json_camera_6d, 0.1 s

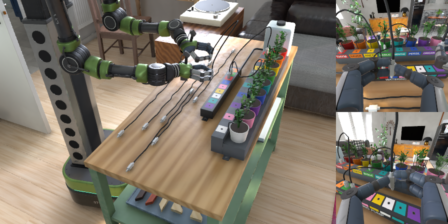R 185 -163 1295, 99 10 -9, -13 51 -85, 7, tips 0 -12 129, 12 12 131, -12 12 130. L 196 -249 1417, 86 46 -23, -50 64 -58, 7, tips 0 13 129, 12 -11 130, -12 -11 130. Base. Camera 1627, -6 -79 -61
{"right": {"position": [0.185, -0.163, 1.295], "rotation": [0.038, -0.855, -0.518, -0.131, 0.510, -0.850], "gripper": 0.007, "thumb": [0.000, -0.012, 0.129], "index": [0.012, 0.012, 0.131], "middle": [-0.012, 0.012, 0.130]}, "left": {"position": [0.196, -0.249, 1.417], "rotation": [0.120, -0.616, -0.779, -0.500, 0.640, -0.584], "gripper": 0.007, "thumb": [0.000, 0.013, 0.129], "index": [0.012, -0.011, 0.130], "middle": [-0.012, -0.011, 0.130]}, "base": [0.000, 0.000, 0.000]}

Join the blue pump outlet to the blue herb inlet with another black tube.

{"right": {"position": [0.213, -0.128, 1.300], "rotation": [0.036, -0.806, -0.591, -0.301, 0.555, -0.776], "gripper": 0.000, "thumb": [0.000, -0.006, 0.126], "index": [0.012, 0.003, 0.125], "middle": [-0.012, 0.005, 0.126]}, "left": {"position": [0.217, -0.217, 1.412], "rotation": [0.119, -0.711, -0.693, -0.424, 0.595, -0.683], "gripper": 0.000, "thumb": [0.000, 0.007, 0.126], "index": [0.012, -0.003, 0.125], "middle": [-0.012, -0.005, 0.127]}, "base": [0.000, 0.000, 0.000]}
